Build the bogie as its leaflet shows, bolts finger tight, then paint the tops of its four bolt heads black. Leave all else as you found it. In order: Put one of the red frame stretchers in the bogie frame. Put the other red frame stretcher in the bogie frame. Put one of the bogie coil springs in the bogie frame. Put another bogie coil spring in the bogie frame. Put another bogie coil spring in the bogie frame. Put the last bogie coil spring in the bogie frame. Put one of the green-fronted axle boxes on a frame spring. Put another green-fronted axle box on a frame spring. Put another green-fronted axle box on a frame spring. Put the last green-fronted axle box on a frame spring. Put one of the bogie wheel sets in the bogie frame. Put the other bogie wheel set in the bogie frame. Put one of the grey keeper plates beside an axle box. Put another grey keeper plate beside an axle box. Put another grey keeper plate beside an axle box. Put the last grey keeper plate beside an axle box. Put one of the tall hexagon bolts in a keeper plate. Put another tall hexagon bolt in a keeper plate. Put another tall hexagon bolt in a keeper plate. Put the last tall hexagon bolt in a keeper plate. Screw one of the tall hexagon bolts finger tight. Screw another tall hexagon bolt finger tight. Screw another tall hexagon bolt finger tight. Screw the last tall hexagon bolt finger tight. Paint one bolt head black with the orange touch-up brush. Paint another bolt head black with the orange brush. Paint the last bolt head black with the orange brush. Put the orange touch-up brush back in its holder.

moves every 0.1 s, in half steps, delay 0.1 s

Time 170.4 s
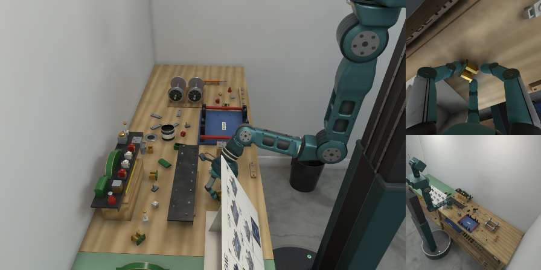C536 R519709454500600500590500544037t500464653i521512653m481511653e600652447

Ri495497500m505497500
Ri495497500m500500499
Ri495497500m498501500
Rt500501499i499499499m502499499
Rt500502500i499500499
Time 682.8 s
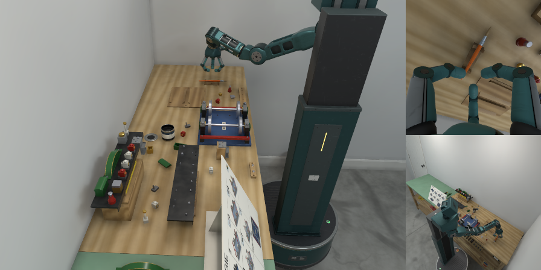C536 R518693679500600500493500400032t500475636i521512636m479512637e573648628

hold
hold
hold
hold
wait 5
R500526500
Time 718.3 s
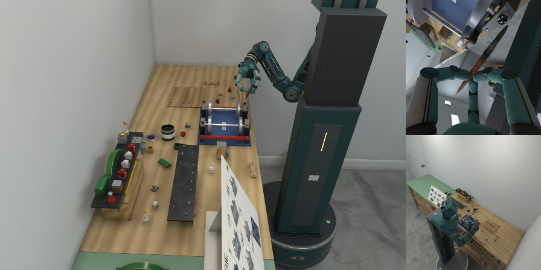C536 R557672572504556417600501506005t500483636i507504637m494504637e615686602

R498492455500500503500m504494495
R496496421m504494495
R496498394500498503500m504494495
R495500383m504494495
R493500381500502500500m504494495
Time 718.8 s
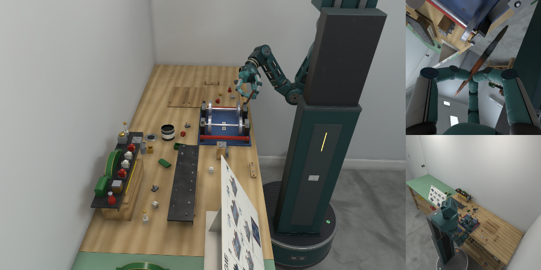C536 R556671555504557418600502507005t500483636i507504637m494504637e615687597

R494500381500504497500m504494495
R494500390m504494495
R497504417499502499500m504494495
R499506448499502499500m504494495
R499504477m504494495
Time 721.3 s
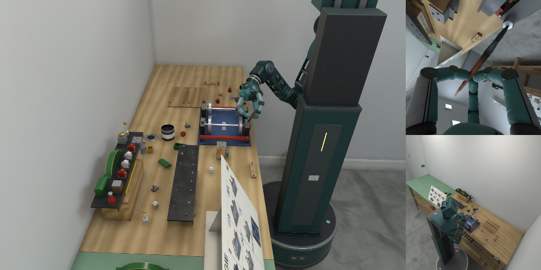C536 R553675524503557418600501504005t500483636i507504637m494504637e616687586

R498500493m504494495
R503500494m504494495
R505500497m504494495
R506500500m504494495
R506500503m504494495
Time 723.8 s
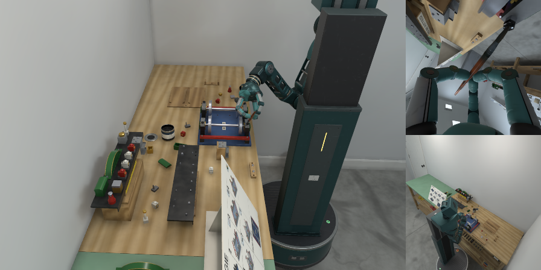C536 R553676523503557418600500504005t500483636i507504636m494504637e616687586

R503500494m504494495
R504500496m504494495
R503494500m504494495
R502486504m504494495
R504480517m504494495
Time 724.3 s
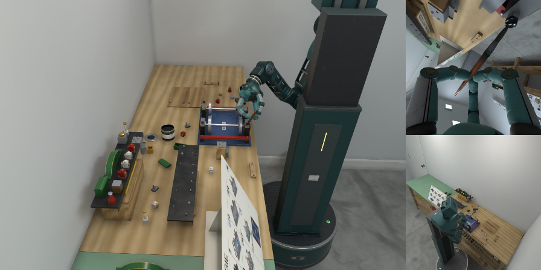C536 R553674523503557418600501504005t500483636i507504637m494504637e615687585

R509480529m504494495
R506486527m504494495
Rm504494495
Rm504494495
Rm504494495
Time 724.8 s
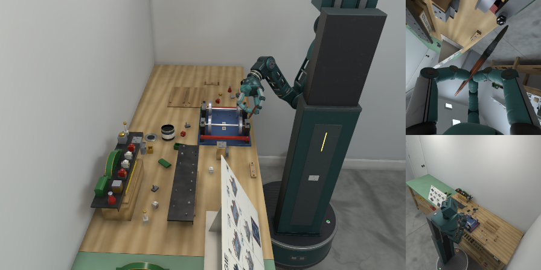C536 R554672527503556418600501504005t500483636i507504637m494504637e615687586

Rm504494495
Rm504494495
R501498501m504494495
Rm504494495
Rm504494495
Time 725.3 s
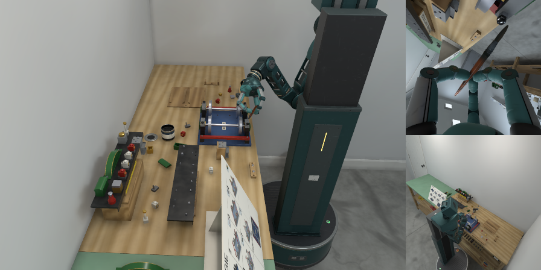C536 R554671527503557418600501504005t500483636i507504637m494504637e615687586

Rm504494495
Rm504494495
Rm504494495
Rm504494495
Rm504494495
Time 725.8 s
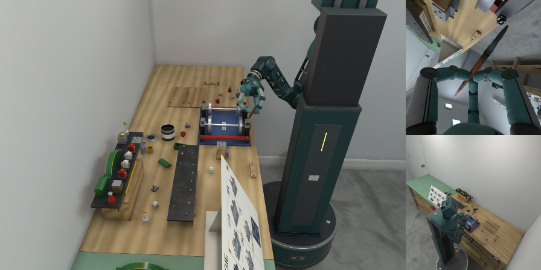C536 R554671527503557418600501504005t500483636i507504637m494504637e615687586

Rm504494495
R496490504m504494495
R489474512500502500500m504494495
R472470537503510497500m504494495
R454480569508520491500m504494495
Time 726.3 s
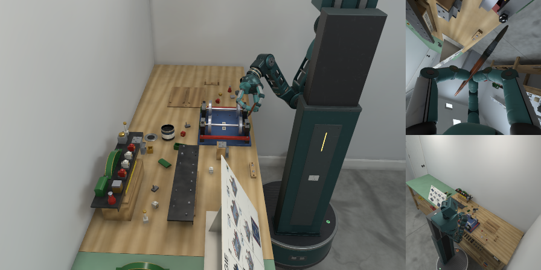C536 R553668529502557418600500503005t500483636i507504637m494504637e612686586

R443492594512526489500m504494496
R443498602514528488500m504494495
R451500606515530489500m504494495
R456498609514532491500m504494495
R464498610515532492500m504494496
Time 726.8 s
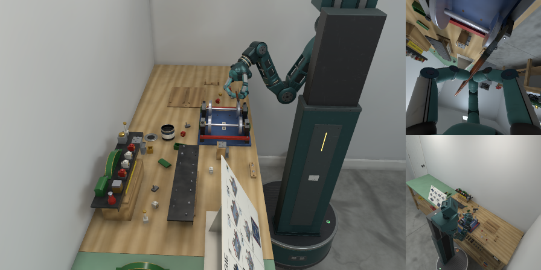C536 R538667556487566426597492476005t500483636i507504637m494504637e600681593

R471498611517534493500m504494496
R476500613518536495500m504494496
R482500613517538496500m504494495
R489498614517540496500m504494495
R496498615517542499500m504494495
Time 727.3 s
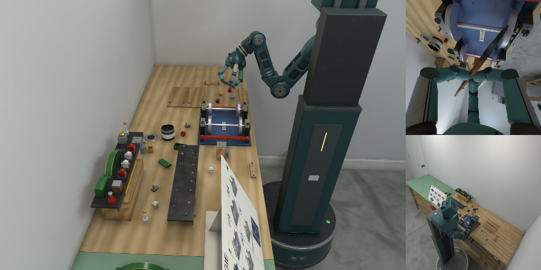C536 R532667583471575441585492449005t500483636i507504637m494504637e597679600

R504500616518544500500m504494496
R511500614520546502500m504494496
R503500613518546498500m504494496
R488500613516546491500m504494495
R472500612515544484500m504494495
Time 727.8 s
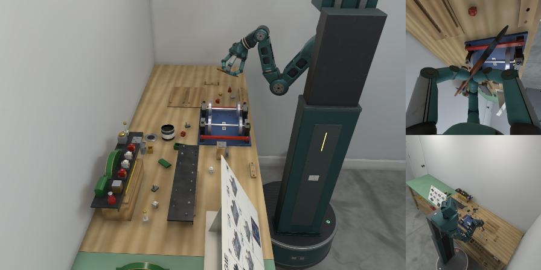C536 R532667616454584470556501417005t500483636i507504637m494504637e596678608

R468500611513542479500m504494495
R467506612512540478500m504494496
R468510611510540480500m504494496
R468518611507538480500m504494496
R469524609507534480500m504494496
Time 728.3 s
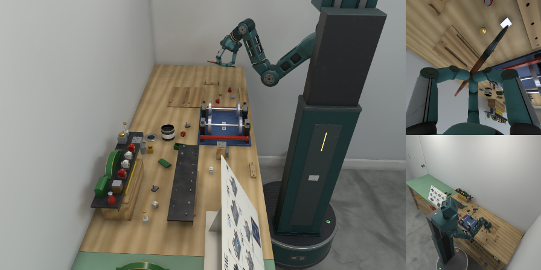C536 R525669642462592491527502404005t500483636i507504637m494504637e588670614

R469538607508530483500m504494495
R469548601508528483500m504494495
R471564592506526484500m504494496
R473578581503522484500m504494496
R481596563499516486500m504494496
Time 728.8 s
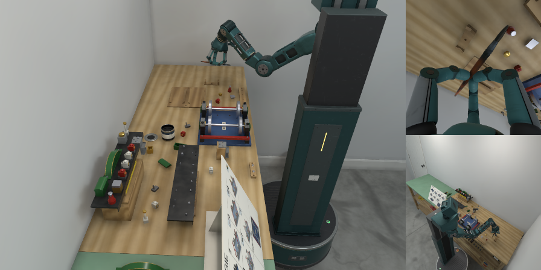C536 R519681669477597503502503400005t500483636i507504637m494504637e581662622

R486606546496510486500m504494496
R489598528497506489500m504494496
R492578512497504492500m504494496
R496548502497502495500m504494496
Rm504494496
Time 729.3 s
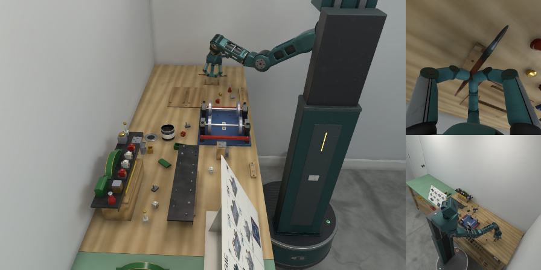C536 R517704678489599500494500400005t500483636i507504637m494504637e578656627

R499504499m504494496
Rm504494496
Rm503494496
Rm503494496
Rm504494496
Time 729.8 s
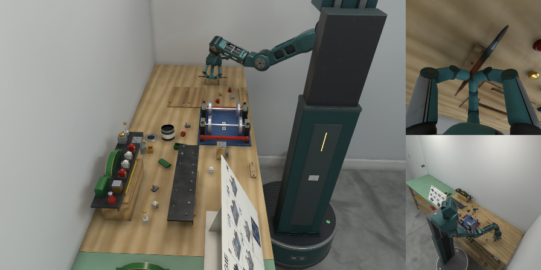C536 R516705678489599500495500400005t500483636i507504637m494504637e578656627

Rm504494496
Rm504494496
Rm504494496
Rm504494496
Rm504494496
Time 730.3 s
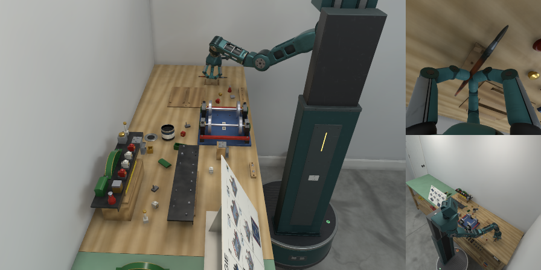C536 R516705678489599500495500400005t500483636i507504637m494504637e578656627

Rm504494496
R503500500500498503500m504494495
R503506500502498504500m504494495
R503516500m504494495
R500522500m504494496
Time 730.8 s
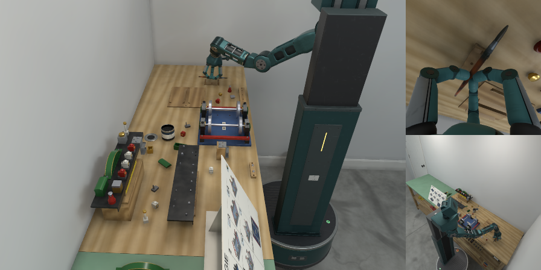C536 R517706678487599501495500400005t500483636i507504637m494504637e579658626

R500526500m504494496
R500526500m504494496
R500518500m504494495
R500510500m504494495
Rm504494495
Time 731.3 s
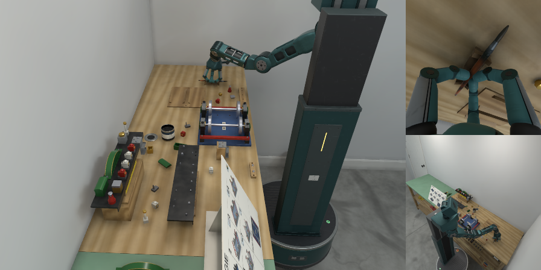C536 R516711678487599501495500400005t500483636i507504637m494504637e580658626

R500502500m504494495
Rm504494495
Rm504494495
Rm504494495
Rt500503499i497498498m502496498
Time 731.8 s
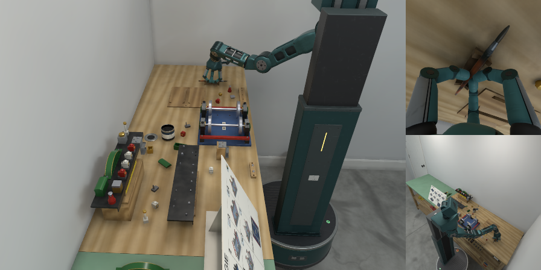C536 R516711678487599501495500400005t500483636i507504636m494504637e580658626

Rt500501500i499500500m500499500
Rt500499500i501500500m499500500
Rt500498500i502501500m498501500
Rt500498500i502501500
Rt500497500i503501500m497501500
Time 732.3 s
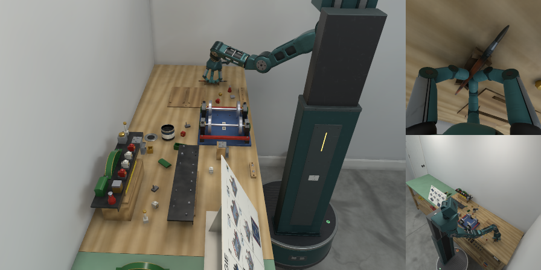C536 R516711678487599501495500400008t500481637i508505637m492504637e580658626

Rt500493500i510506500m491505500
Rt500489500i513507500m487508499
Rt500494500i510506500
Rt500499500i505503500
Rt500504500
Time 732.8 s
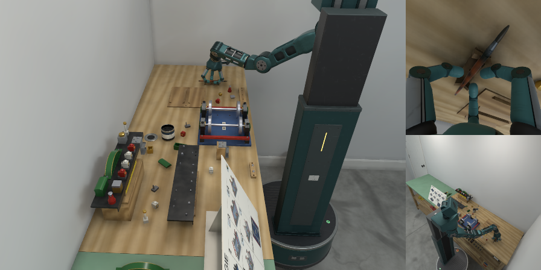C536 R516711678487599501495500400033t500472637i520512637m480511636e580658626

hold
hold
hold
R500496500
R500488500
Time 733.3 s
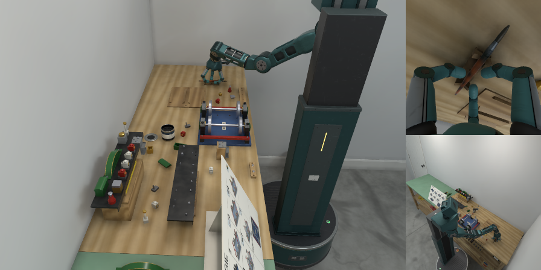C536 R516711678487599501495500400032t500475637i521512637m478512637e580658626

R500472500
R501450499
R500434500
R500426500
R500436500
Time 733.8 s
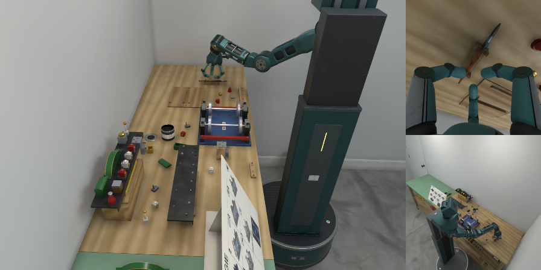C536 R516701678487599501495501400032t500475637i521512637m478512637e579657626

R500464500
hold
R501500501
hold
hold
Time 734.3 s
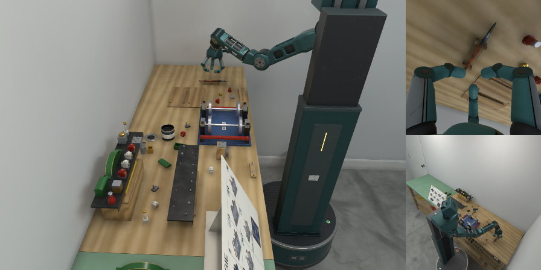C536 R517694678487599501495500400032t500475637i521512637m478512637e578655627

hold
hold
hold
hold
hold
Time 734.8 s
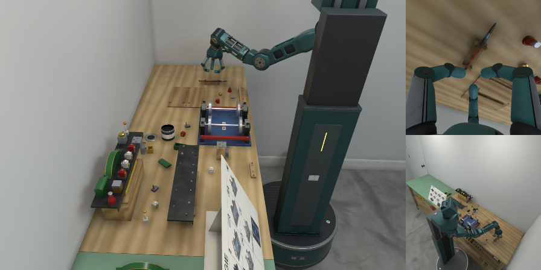C536 R517694678487599501495500400032t500475637i521512637m478512637e578655627

hold
hold
hold
hold
R500480500
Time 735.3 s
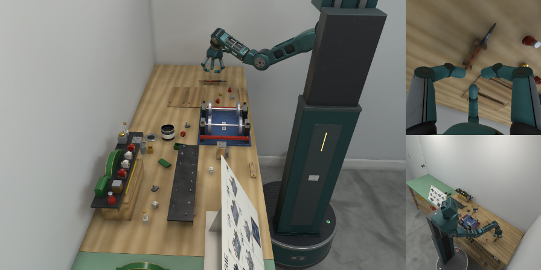C536 R517694678487599501495500400032t500475637i521512637m478512637e578655627

R500458500t500497500i502501500m498501500
R500438500t500492500i507504500m493504500
R500432500t500489505i512507508m489507508
R500428500t500485515i514508515m486508515
R500432500t500488513
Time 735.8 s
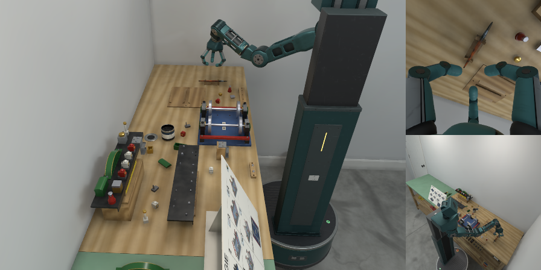C536 R516681678487599501495501400052t500466640i530517641m470517641e576652628

R500456500
R500482500
hold
hold
hold
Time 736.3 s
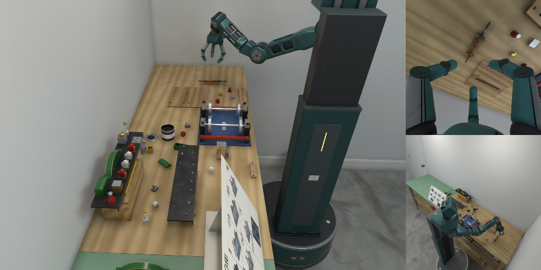C536 R517674678487599501495500400070t500456651i537522651m462522651e573647630

hold
hold
R501502499
hold
hold
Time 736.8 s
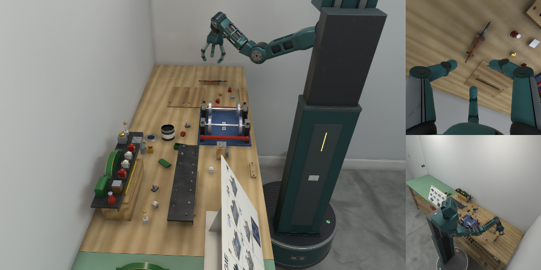C536 R517674678487599501495500400070t500456651i537522651m462522651e574648629

hold
hold
E502500
E519499
E548497
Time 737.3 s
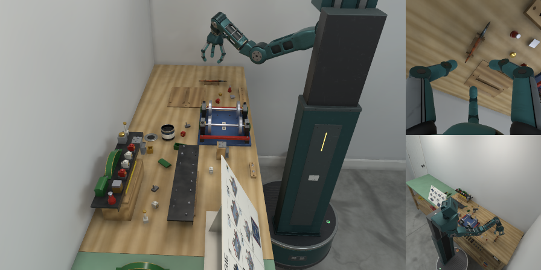C536 R517674678487599501495500400070t500456651i537521651m462522651e574648629

E583494
E611492
E623491
E616492
E591494
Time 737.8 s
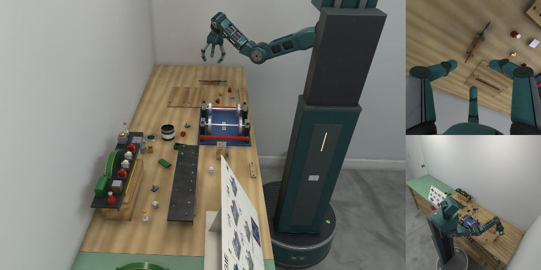C536 R517674678487599501495500400070t500456651i537522651m462522651e574648629

hold
hold
hold
hold
hold
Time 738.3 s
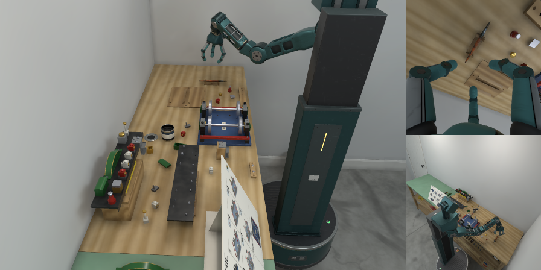C536 R517674678487599501495500400070t500456651i537522651m462522651e574648629

hold
hold
hold
hold
hold
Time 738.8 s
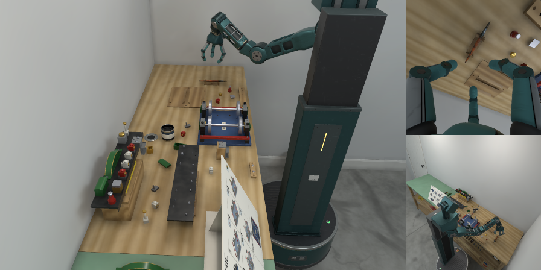C536 R517674678487599501495500400070t500456651i537522651m462522651e574648629

hold
hold
hold
hold
hold
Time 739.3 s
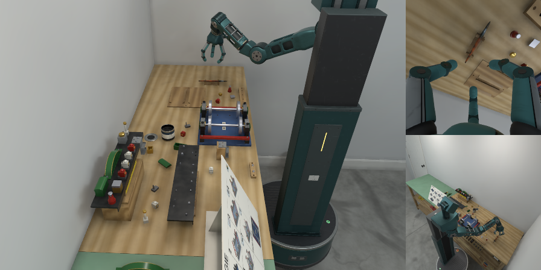C536 R517674678487599501495500400070t500456651i537522651m462522651e574648629

hold
hold
hold
hold
hold
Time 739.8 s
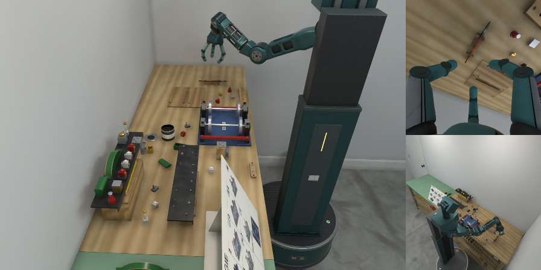C536 R517674678487599501495500400070t500456651i537521651m462522651e574648629

hold
hold
hold
hold
hold
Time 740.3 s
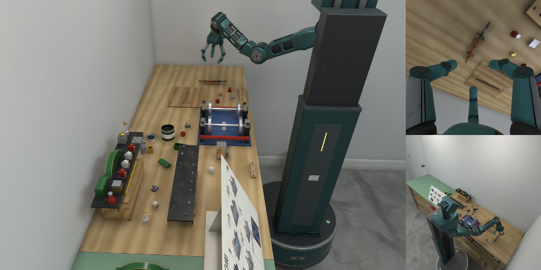C536 R517674678487599501495500400070t500456651i537522651m462522651e574648629

hold
hold
hold
hold
hold
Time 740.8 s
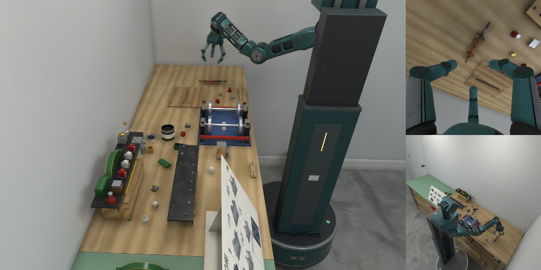C536 R517674678487599501495500400070t500456651i537521651m462522651e574648629

hold
hold
hold
hold
hold
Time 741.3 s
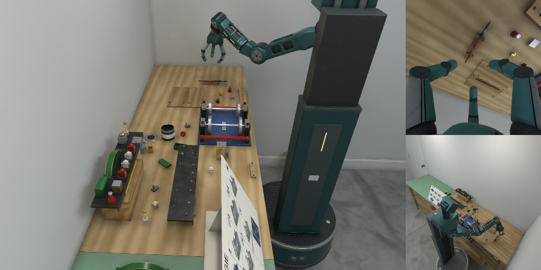C536 R517674678487599501495500400070t500456651i537522651m462522651e574648629

hold
hold
hold
hold
hold
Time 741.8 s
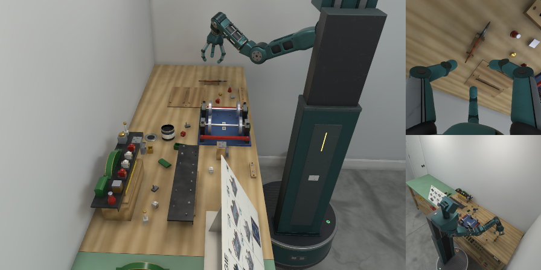C536 R517674678487599501495500400070t500456651i537521651m462522651e574648629

done
